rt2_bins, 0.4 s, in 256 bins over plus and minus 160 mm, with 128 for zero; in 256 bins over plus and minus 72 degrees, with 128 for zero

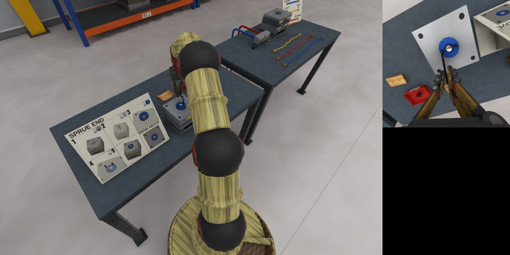R 629 -439 190, 13 -5 -99, 45 89 1, 7. Camera 29 133 909, 41 -46 -79, -75 -66 0

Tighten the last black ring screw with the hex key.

0 116 114 128 128 128 88 255
